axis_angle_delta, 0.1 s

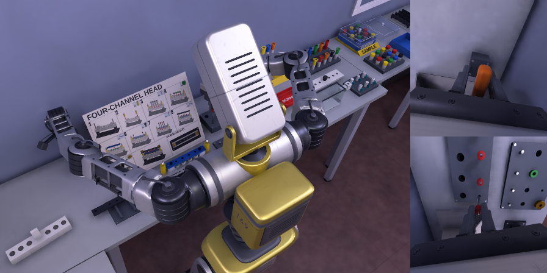R 498 -210 115, 0 0 -100, -96 -29 0, 12. L 593 353 77, 0 0 -100, 100 3 0, 36. Base. Camera -383 428 1216, 54 -37 -76, -53 -84 3

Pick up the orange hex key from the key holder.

right position: -0.1 0.1 -0.2; rotation: 0.15 -0.97 -0.18 0.2; gripper: 0.0
left position: 0.0 0.0 0.0
base: 0.0 0.0 0.0
